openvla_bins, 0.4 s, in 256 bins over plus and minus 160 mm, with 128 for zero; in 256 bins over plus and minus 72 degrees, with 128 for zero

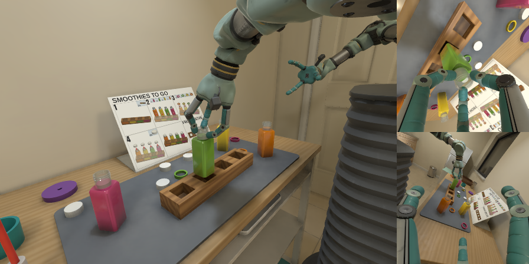R 458 -247 858, -77 31 -56, -64 -23 74, 142, tips 0 -82 147, 71 41 147, -71 41 147. L 13 -7 500, -28 81 52, -89 -1 -46, 29, tips 0 23 145, 19 -11 145, -20 -11 145. Base. Camera 346, -5 -95 -31

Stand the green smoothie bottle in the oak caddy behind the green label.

128 128 128 128 128 128 255 128 128 128 128 128 128 128 128 128 129 134 130 128 127 127 25 128 128 128 128 128 128 128 128 128 128 128 128
